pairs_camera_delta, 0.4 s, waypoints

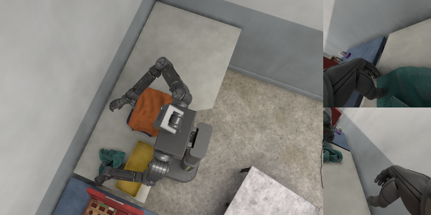R -332 14 1927, -32 40 86, -87 23 -43, 37, tips 12 15 104, 18 64 105, 3 64 105, -10 64 102, -24 66 91. L -446 527 1955, 3 28 96, 88 -46 11, 34, tips 13 -16 104, 17 -63 105, 3 -62 105, -11 -64 102, -24 -65 92. Base. Camera 2825, -3 -28 -96

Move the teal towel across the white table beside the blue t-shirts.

R: position x=+0 y=+0 z=+0 grip=+1 thumb thumb_x=+0 thumb_y=+0 thumb_z=+0 index index_x=+0 index_y=+0 index_z=+0 middle middle_x=+0 middle_y=+0 middle_z=+0 ring ring_x=+0 ring_y=-1 ring_z=+0 little little_x=+0 little_y=+0 little_z=+0 | L: position x=+0 y=+1 z=+2 grip=-9 thumb thumb_x=+0 thumb_y=-4 thumb_z=+0 index index_x=+0 index_y=+5 index_z=+0 middle middle_x=+0 middle_y=+6 middle_z=+0 ring ring_x=+0 ring_y=+5 ring_z=+0 little little_x=+0 little_y=+7 little_z=+0 | base forward=+0 left=+0 turn_left=+0.0
